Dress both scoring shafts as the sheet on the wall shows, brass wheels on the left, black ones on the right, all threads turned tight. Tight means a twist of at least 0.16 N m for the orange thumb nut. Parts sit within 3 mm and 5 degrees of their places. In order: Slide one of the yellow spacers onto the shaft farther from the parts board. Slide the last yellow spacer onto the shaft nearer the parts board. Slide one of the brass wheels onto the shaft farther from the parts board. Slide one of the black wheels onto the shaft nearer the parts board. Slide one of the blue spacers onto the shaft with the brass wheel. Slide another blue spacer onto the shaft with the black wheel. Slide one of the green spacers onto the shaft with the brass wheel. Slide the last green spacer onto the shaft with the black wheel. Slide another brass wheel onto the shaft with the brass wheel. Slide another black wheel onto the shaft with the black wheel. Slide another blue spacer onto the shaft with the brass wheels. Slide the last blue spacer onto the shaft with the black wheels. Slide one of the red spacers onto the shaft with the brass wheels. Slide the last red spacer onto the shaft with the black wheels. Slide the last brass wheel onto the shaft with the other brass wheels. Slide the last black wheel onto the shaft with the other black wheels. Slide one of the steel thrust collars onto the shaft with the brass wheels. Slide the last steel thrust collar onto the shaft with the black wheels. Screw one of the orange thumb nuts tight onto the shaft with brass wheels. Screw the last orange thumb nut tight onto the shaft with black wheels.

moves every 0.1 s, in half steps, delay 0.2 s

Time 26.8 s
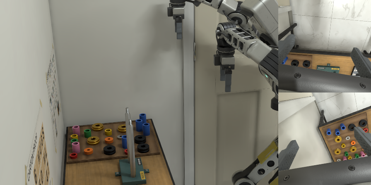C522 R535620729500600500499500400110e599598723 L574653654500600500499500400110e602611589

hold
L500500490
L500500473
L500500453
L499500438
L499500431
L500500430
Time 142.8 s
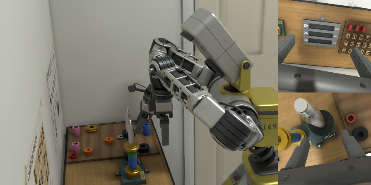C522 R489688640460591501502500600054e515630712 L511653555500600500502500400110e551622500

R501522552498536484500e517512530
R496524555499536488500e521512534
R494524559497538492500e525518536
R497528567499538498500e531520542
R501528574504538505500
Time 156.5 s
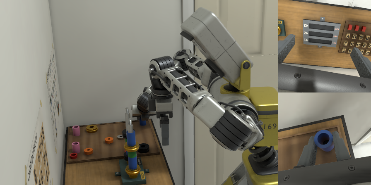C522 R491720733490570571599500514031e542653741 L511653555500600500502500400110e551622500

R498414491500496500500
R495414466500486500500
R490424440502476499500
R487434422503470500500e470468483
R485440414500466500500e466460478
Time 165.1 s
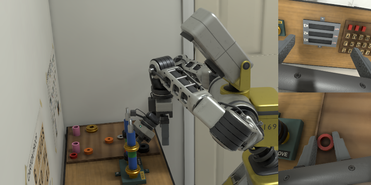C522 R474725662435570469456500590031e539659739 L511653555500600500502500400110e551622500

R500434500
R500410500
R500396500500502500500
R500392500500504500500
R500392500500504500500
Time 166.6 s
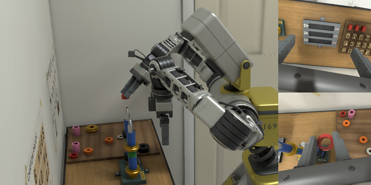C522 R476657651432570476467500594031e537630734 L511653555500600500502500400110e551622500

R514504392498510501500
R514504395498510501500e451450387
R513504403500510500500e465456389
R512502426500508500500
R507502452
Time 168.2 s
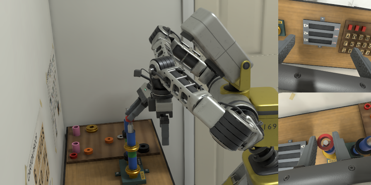C522 R481665613430570486480500598031e515613692 L511653555500600500502500400110e551622500

R500538500e490510493
R500524500e495504494
hold
R500504500
hold
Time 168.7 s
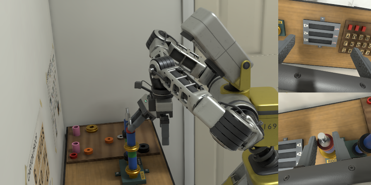C522 R481675613430570486480500598031e512616690 L511653555500600500502500400110e551622500

hold
R500500500500500500511
hold
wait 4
R515490504501500494500
R530480507502500489500
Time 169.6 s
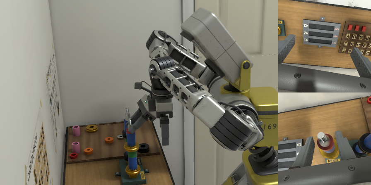C522 R481675613430570485479500598042e512617690 L511653555500600500502500400110e551622500

R549470516504498482500
R557464530505498476503
R539472556504494479500
R511488582504488482500
R493502600504484485500e542544613
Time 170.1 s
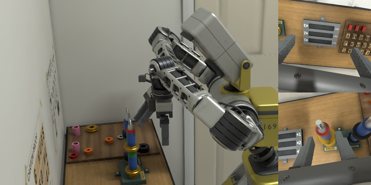C522 R490669617439578487479500598043e515614695 L511653555500600500502500400110e551622500

R486512605504484489500e551552612
R481526602504486492500e554562602
R477538600502488496500e558570591
R472548596502490499500e560570577
R466552588502490499500
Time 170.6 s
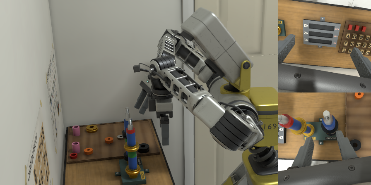C522 R489670643451585482466500594045e527626724 L511653555500600500502500400110e551622500

R449554568500484500500
R429554548500480503500
R412552523500476503500
R403548500500472503500
R400544487500470503500e442508466
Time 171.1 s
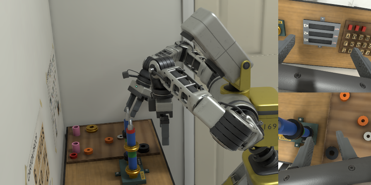C522 R476684663454585475453500588045e539642738 L511653555500600500502500400110e551622500

R401544484500472503500e441506461
R399542485500472503500
R399542485497470502500
R400542483497470502500
R401542484498472504500
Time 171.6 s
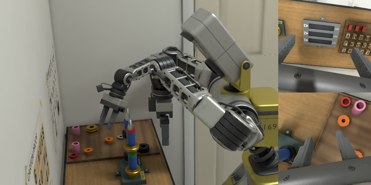C522 R450697662461585464432500573045e525646729 L511653555500600500502500400110e551622500

R410536483498476504500
R421532484498478501500
R434526485498480501500
R450520487498486501500
R467512490500490503500
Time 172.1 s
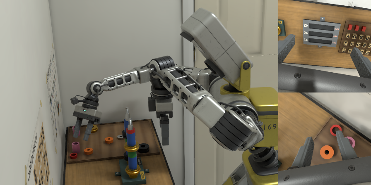C522 R425708659471584454416500554045e508657710 L511653555500600500502500400110e551622500

hold
hold
hold
R499500498
hold
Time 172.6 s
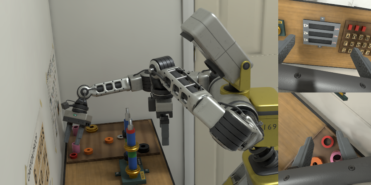C522 R418712657474583451412500547045e503661698 L511653555500600500502500400110e551622500

hold
hold
R500516500
R500532500
R501552502
R503560500
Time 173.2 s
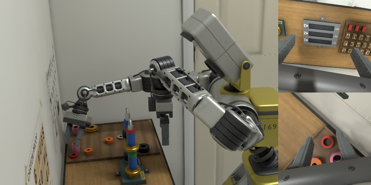C522 R417714657474583451412500547045e503661698 L511653555500600500502500400110e551622500

R502550499
R500528500
R500512500
hold
hold
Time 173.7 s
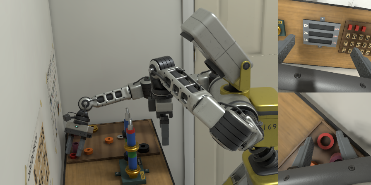C522 R418725657474583451412500547045e503668696 L511653555500600500502500400110e551622500

R500500500499500498476
hold
R500500500500500500500
hold
hold
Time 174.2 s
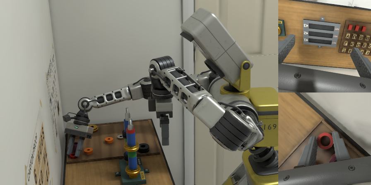C522 R418726657474583450412501547030e502668695 L511653555500600500502500400110e551622500

hold
R500482500
R500462500
R502432499500502500500
R506410498500504500500
R522406493500512500500
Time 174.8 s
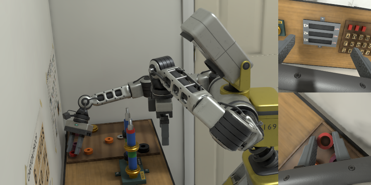C522 R418722657474583451412500547030e503666697 L511653555500600500502500400110e551622500

R539416489500520500500e528440564
R551418485500526500500e534434562
R560416480499530498500
R566416478499532498500
R566414478499532498500
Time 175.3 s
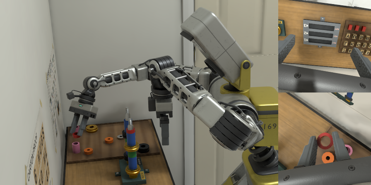C522 R425698655466583456420499559030e509651711 L511653555500600500502500400110e551622500

R564414479499532498500
R564416479499534498500
R567416480500534497500
R567418480502534499500
R575430477500534500500e526440491
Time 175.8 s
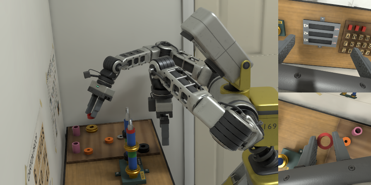C522 R443675650454583467442500581030e518634719 L511653555500600500502500400110e551622500

R587446473499532498500e526442488
R594470469500530497500e523452488
R594492469500526497500e518460484
R579502476500520500500
R555504484500514500500
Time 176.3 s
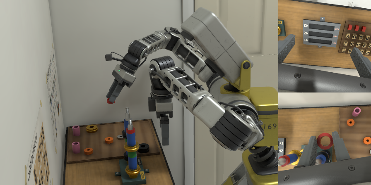C522 R465658643447583483469500595030e525619718 L511653555500600500502500400110e551622500

R530504490
hold
hold
R499512498499500498500
R499526498
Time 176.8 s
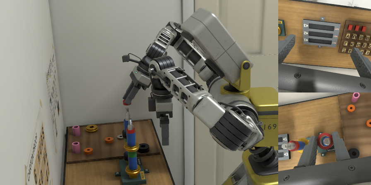C522 R478659639445583489480500598030e528614715 L511653555500600500502500400110e551622500

R497540500
R498548501
R500552500
R502550499
R500538500
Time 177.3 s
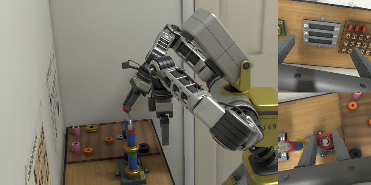C522 R477667639445583488480500598030e525617715 L511653555500600500502500400110e551622500

R500524500
R500512500
hold
hold
hold
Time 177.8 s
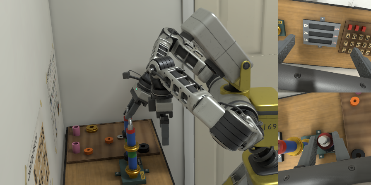C522 R477675639445583488480500598030e523621716 L511653555500600500502500400110e551622500

R500500500500500500512
Re502492496
hold
hold
hold
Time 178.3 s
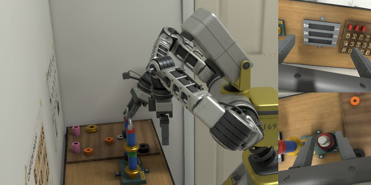C522 R477676639445583488480500598042e523620715 L511653555500600500502500400110e551622500

hold
R500482500
R500460500
R497438502500502500500
R492430506501504502528
R476446521501516504500
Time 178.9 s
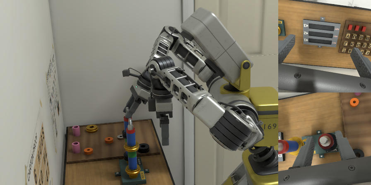C522 R477672639445583488480500598042e524618715 L511653555500600500502500400110e551622500

R459474538500528507500
R448496554499534508500
R443510565500536510500e503504508
R446532575502532509500e505514516
R450548580500526507500e503530528
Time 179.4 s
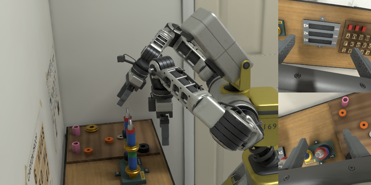C522 R469661647441580499497500600070e526616716 L511653555500600500502500400110e551622500

R453560585499520506500e504540535
R455562586502518506500e505540534
R456564585502518506500e504538529
R458564584501518504500
R458562584501518504500
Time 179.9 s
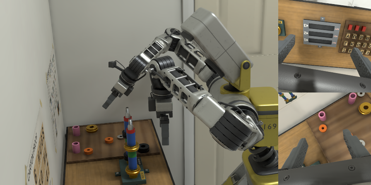C522 R456673669437577514521500598070e527624723 L511653555500600500502500400110e551622500

R458562584502518506500
R458562584504518505500
R458562584504518505500
R456562585502518506500e490546507
R456560585501518504500
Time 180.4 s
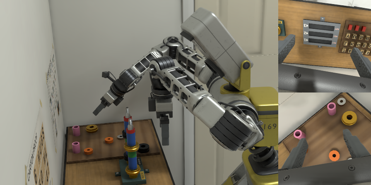C522 R444691692437574526538500593070e527634728 L511653555500600500502500400110e551622500

R459560583501518504500
R460556577504518505500
R469544558502514503500
R479526536501508502500
R489510516
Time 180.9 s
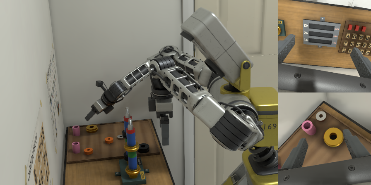C522 R432708715440571538553500585070e524645728 L511653555500600500502500400110e551622500

hold
hold
hold
hold
R500516500
R501534502
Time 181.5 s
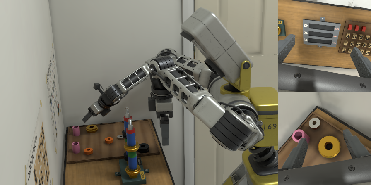C522 R429711720441570540556499583070e522647727 L511653555500600500502500400110e551622500

R501556502e490520493
R501564502e487520490
R501552502
R502530499
hold
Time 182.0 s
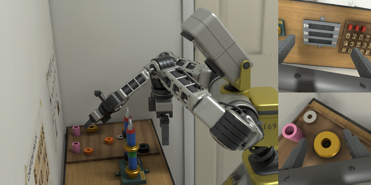C522 R430722720441570540556500583070e520651726 L511653555500600500502500400110e551622500

R500502500
hold
R500500500500500500477
hold
hold
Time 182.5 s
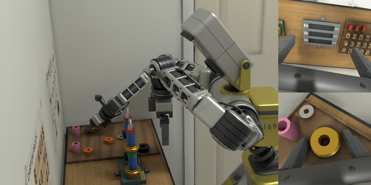C522 R430726720441570540556500583070e519653725 L511653555500600500502500400110e551622500

hold
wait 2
R500484500
R500464500
R499430498500500503500
R506408491500498503500
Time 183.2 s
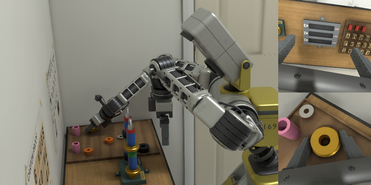C522 R430725720441570540556499583057e520652725 L511653555500600500502500400110e551622500

R519408468500490500500e525460516
R531422444500484500500e526460515
R540434430500480500500
R543438423500476500500
R546438421500476500500
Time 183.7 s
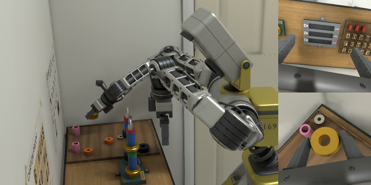C522 R434704714438570536550500586057e526643730 L511653555500600500502500400110e551622500

R547440420500476500500
R546440418501476502500e517470502
R545440419500476500500
R546438418500476500500
R547440420500476500500
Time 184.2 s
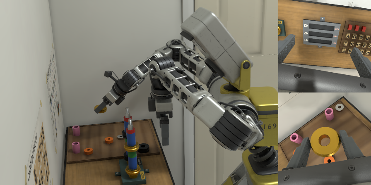C522 R446688692431569522530500595057e532637733 L511653555500600500502500400110e551622500

R546440418500476500500
R545440419500476500500e501464484
R546440418500476500500e498460481
R546440418500476500500e497462480
R545442417500476500500e494462475
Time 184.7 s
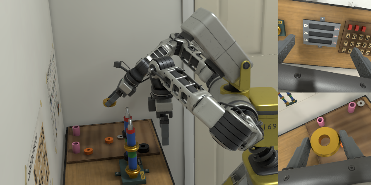C522 R459672671428570506508500600057e533629730 L511653555500600500502500400110e551622500

R544448415500478500500e490460467
R541466407500482500500e479458451
R535484399498488501500e467458435
R531496394498492501500e463458423
R529502396500492500500e462462416
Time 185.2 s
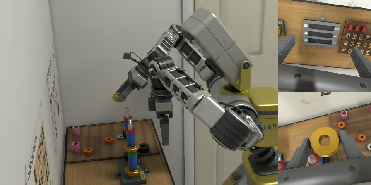C522 R471658648429570492488499599057e531618721 L511653555500600500502500400110e551622500

R529504398500492500500e467468412
R527504405500494500500e474474415
R521502427498496501500e483484433
R514500455e489490458
R507498480e495496484
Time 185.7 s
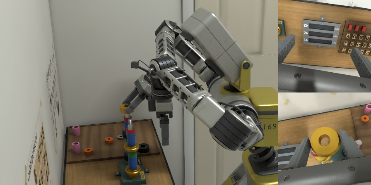C522 R479659620430570487481499598057e521609698 L511653555500600500502500400110e551622500

R502498493500498500500e499498496
R500500500
hold
hold
hold
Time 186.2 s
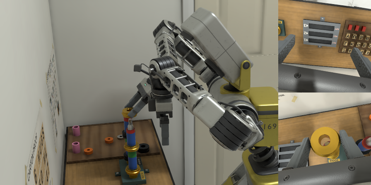C522 R481659613430570485480500598057e520607692 L511653555500600500502500400110e551622500

R500514500
R500532500
R502548499
R502552499
R501544502
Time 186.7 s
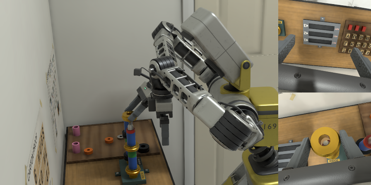C522 R481664613430570485480500598057e518608692 L511653555500600500502500400110e551622500

R501530502
hold
R500502500
hold
hold
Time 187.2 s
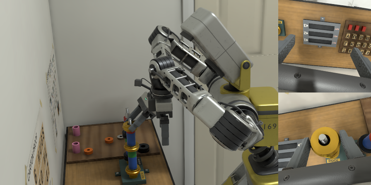C522 R481673614430570485479500598057e515612690 L511653555500600500502500400110e551622500

R500500500500500500511
hold
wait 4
R518492504501500492500e511488504
R536484508502500483500
R557472513506500475500
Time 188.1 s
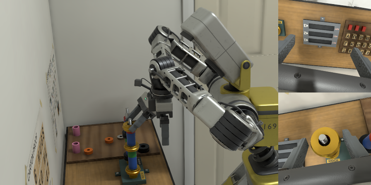C522 R481673614430570485480500598068e515612690 L511653555500600500502500400110e551622500

R568466524508500467496
R551472549506502468500
R525486574506504471500
R503502595505504474500
R492518606505506476500
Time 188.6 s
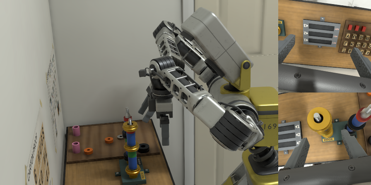C522 R494666620448584489480500598064e520609697 L511653555500600500502500400110e551622500

R489546598503508480500e523548578
R491572582502510486500
R493588568503510490500
R494594562501510492500
R494598559501512492500
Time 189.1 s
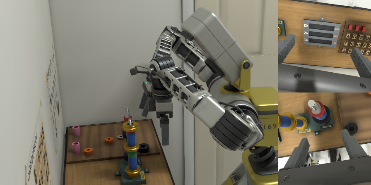C522 R493675645465593494486501599064e526621719 L511653555500600500502500400110e551622500

R494598559502512493500e514550535
R494594559501510494500e520548533
R495588556501510494500e520548533
R497568542501508494500e513536520
R498544527500506497500
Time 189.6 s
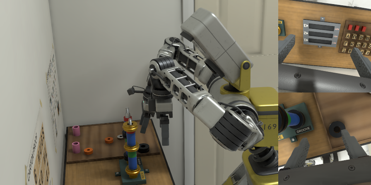C522 R491701661471596499496500600064e529636730 L511653555500600500502500400110e551622500

R498520511
R501506504
hold
hold
R499514498
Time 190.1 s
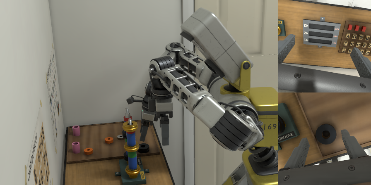C522 R491712668474597500501500600064e531642733 L511653555500600500502500400110e551622500

R499534498
R500554500
R500564500
R500550500
R502530499
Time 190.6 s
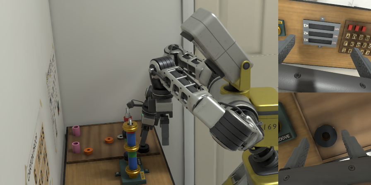C522 R491719668474597500501500600064e529645733 L511653555500600500502500400110e551622500

Re496496498
hold
hold
R500502500502500499477
hold
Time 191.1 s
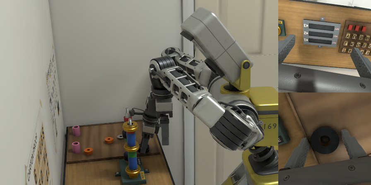C522 R491726668474596500501500600064e527647731 L511653555500600500502500400110e551622500

R500500500
hold
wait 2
R500484500
R500464500
R499434498
